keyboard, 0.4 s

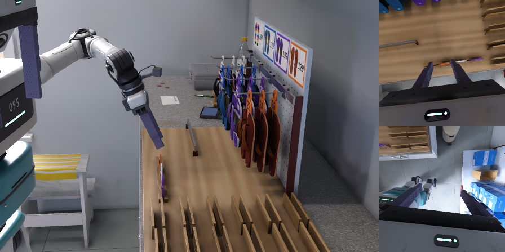R -263 227 673, 0 100 0, -10 0 -99, 128. L -85 539 1281, 39 92 4, 10 0 -99, 58. Base. Camera 1572, 0 36 93, 100 -1 0

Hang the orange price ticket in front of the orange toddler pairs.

L> a6 f22 s7
